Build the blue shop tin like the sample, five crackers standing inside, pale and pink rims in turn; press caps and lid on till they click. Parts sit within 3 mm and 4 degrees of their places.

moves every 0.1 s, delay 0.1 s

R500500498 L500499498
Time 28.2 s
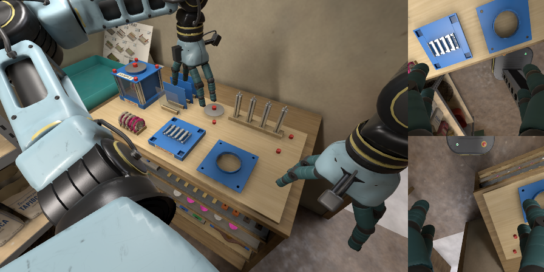C547 R551575285500600500438500578112t519434631i519566631m481566631r481434631e595530223 L493570365500600500562500421112t519566631i519434631m481434631r481566631e427525328 E552546

L499500498500499500500
L497504499500495500500
L493512499500488501500e497509502
L490522499499480502500e494517503
L488533498498472504500e494525506
L489543495498465505500e494530507
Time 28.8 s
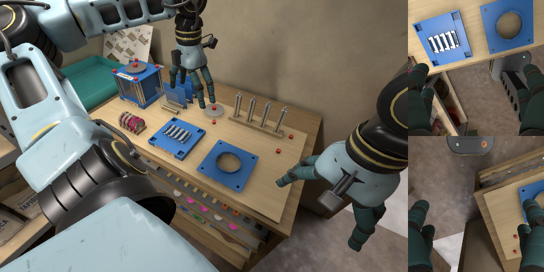C547 R551576285500600500438500578112t519434631i519566631m481566631r481434631e595531223 L491573365499600499570500429112t519566631i519434631m481434631r481566631e425527328 E552546

L493551491499459507500e496534509
L499555486501456508500e501538512
L508557481503455509500e505542515
L517555476506455509500e513541518
L524551472510457509500e520537520
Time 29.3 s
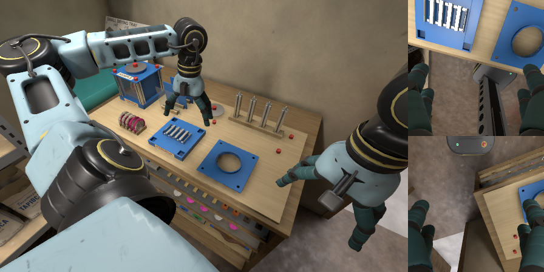C547 R551575285500600500438500578112t519434631i519566631m481566631r481434631e595530223 L489593362492600495597507476112t519566631i519434631m481434631r481566631e424541332 E552546

L528545471514460508500e524532520
L529537471517463506500e528528519
L529529473519467503500e529524518
L526521476520471501500e529516516
L522514481521475499500e528506514
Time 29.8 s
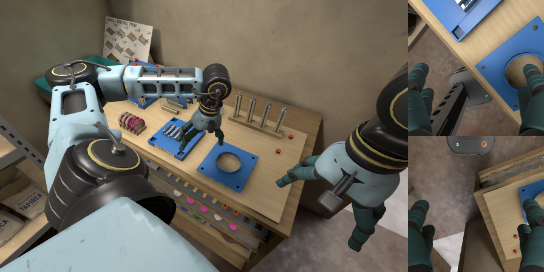C547 R551576285500600500438500578112t519434631i519566631m481566631r481434631e595531223 L499612352481598506593516533112t519566631i519434631m481434631r481566631e434554339 E552546

Re499500501 L517509486519479498500e525492512
L513506490516484497500e521489510
L508503494511489498500
L503501496507494499500
hold
